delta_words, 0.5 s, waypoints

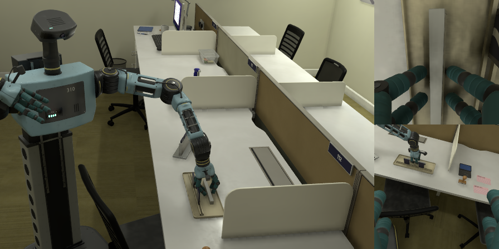R -431 532 1188, 80 57 19, 34 -16 -93, 112, tips 19 -66 131, 19 66 131, -19 66 131, -19 -66 131. L 128 1017 1492, 21 98 3, -97 21 -15, 21, tips 19 19 131, 19 -19 131, -19 -19 131, -19 19 131. Base. Camera 1790, 2 43 90, 100 -4 0

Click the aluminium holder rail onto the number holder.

R right 0 tipaway 0 L left 1 up 6 tipaway 0 close 21t500479493i500529487m500530487r500470486 B500500500
